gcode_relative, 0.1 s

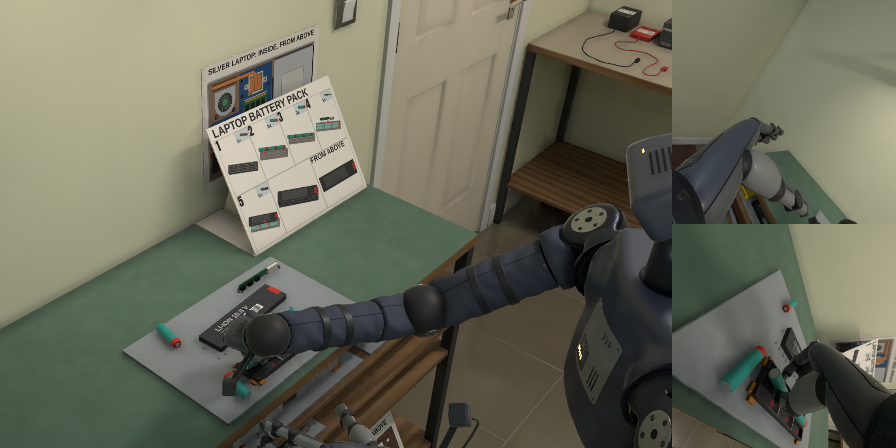R 647 -215 33, -32 -43 -85, 80 -60 0, 4, tips 15 34 124, 16 61 125, 7 45 63, -10 42 56, -22 42 51. L 550 204 315, 59 -79 -17, -80 -55 -23, 96, tips 15 12 123, 21 -106 124, 4 -106 125, -13 -107 122, -28 -104 102. Camera 554 959 1113, -2 -83 -55, -100 -1 7

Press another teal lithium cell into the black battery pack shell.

T1 G91 G1 X-0.9 Y-0.6 Z0.0 A0.0 B0.0 C0.0 S0.0
